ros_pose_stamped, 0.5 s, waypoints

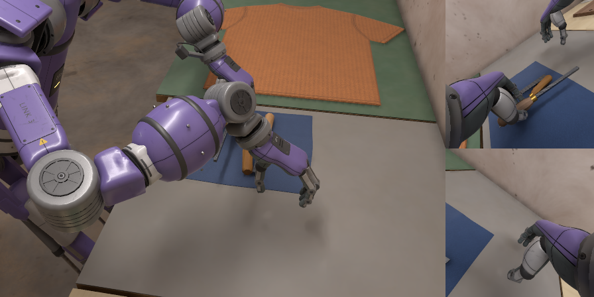R 573 -183 902, 0 0 -100, 100 0 0, 65, tips 15 7 124, 21 87 126, 4 87 125, -12 87 122. L 438 58 897, -2 -12 -99, -98 18 0, 18, tips 16 -29 124, 21 -63 126, 4 -61 125, -13 -59 121. Base. Camera 567 -829 1508, -13 77 -62, 98 17 1
right_pose: {position: {x: 0.5733, y: -0.1834, z: 0.9021}, orientation: {x: -0.709, y: -0.706, z: 0.001, w: 0.002}}
right_gripper: {position: 0.0653}
right_thumb: {thumb_x: 0.0149, thumb_y: 0.0067, thumb_z: 0.1241}
right_index: {index_x: 0.0213, index_y: 0.0869, index_z: 0.1256}
right_middle: {middle_x: 0.0043, middle_y: 0.0870, middle_z: 0.1250}
right_ring: {ring_x: -0.0124, ring_y: 0.0870, ring_z: 0.1219}
left_pose: {position: {x: 0.4383, y: 0.0583, z: 0.8967}, orientation: {x: 0.637, y: -0.768, z: 0.040, w: 0.047}}
left_gripper: {position: 0.0177}
left_thumb: {thumb_x: 0.0155, thumb_y: -0.0292, thumb_z: 0.1241}
left_index: {index_x: 0.0215, index_y: -0.0627, index_z: 0.1256}
left_middle: {middle_x: 0.0039, middle_y: -0.0611, middle_z: 0.1253}
left_ring: {ring_x: -0.0129, ring_y: -0.0592, ring_z: 0.1214}
base: {forward: 0.0000, left: 0.0000, turn_left: 0.000}

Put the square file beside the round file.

right_pose: {position: {x: 0.5733, y: -0.1837, z: 0.9021}, orientation: {x: -0.709, y: -0.706, z: 0.001, w: 0.002}}
right_gripper: {position: 0.0657}
right_thumb: {thumb_x: 0.0150, thumb_y: 0.0066, thumb_z: 0.1241}
right_index: {index_x: 0.0212, index_y: 0.0875, index_z: 0.1255}
right_middle: {middle_x: 0.0044, middle_y: 0.0863, middle_z: 0.1256}
right_ring: {ring_x: -0.0123, ring_y: 0.0869, ring_z: 0.1218}
left_pose: {position: {x: 0.4527, y: 0.0985, z: 0.8532}, orientation: {x: 0.653, y: -0.755, z: 0.040, w: 0.045}}
left_gripper: {position: 0.0024}
left_thumb: {thumb_x: 0.0148, thumb_y: -0.0521, thumb_z: 0.1159}
left_index: {index_x: 0.0204, index_y: -0.0485, index_z: 0.1206}
left_middle: {middle_x: 0.0042, middle_y: -0.0548, middle_z: 0.1230}
left_ring: {ring_x: -0.0126, ring_y: -0.0567, ring_z: 0.1204}
base: {forward: -0.0002, left: -0.0001, turn_left: 0.000}
